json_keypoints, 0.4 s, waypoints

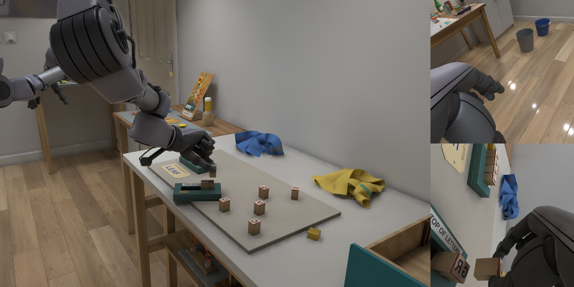R 217 -421 96, 29 -70 -65, 94 32 8, 7, tips 13 29 124, 22 59 125, 5 43 65, -12 41 57, -27 39 52. L 319 350 175, 29 9 -95, 44 -90 5, 96, tips 15 12 123, 26 -105 124, 5 -106 125, -16 -106 122, -40 -102 103. Base. Camera -553 -831 458, 84 44 -32, 46 -89 0
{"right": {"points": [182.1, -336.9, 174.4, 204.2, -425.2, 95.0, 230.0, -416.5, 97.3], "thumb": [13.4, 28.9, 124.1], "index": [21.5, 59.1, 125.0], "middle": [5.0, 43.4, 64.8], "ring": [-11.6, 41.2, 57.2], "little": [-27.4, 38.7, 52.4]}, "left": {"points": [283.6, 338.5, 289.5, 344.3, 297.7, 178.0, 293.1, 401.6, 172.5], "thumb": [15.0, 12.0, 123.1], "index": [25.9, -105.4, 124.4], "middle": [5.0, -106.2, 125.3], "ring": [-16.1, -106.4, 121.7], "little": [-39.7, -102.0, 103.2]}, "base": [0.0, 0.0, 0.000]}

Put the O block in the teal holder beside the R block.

{"right": {"points": [155.2, -302.2, 169.6, 176.0, -391.8, 91.9, 195.0, -385.6, 92.4], "thumb": [17.6, 48.7, 118.0], "index": [19.6, 41.5, 117.6], "middle": [5.0, 44.4, 62.8], "ring": [-11.6, 42.2, 56.2], "little": [-27.4, 39.7, 51.4]}, "left": {"points": [283.7, 338.2, 289.5, 344.4, 297.4, 178.1, 293.2, 401.3, 172.5]}, "base": [0.1, 0.1, 0.000]}
